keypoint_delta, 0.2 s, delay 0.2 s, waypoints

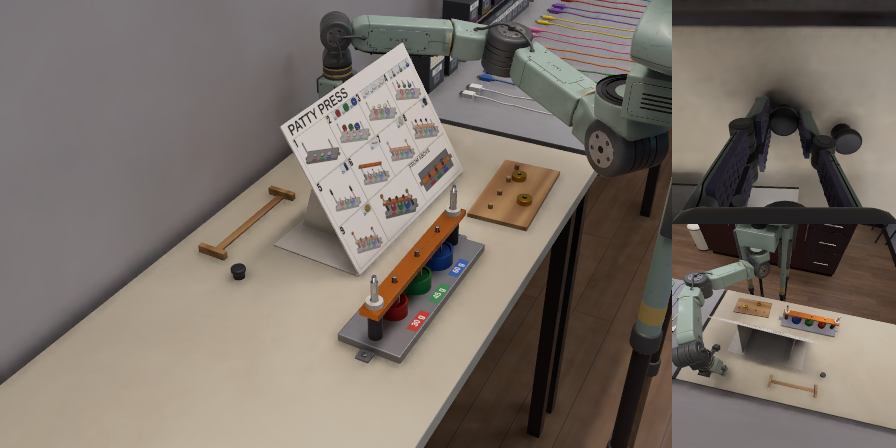R -27 871 1633, 0 100 0, 52 0 86, 26. Base. Camera 1756, -2 56 83, 100 4 0

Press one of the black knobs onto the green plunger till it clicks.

R500494499513501523487501481 B499500500
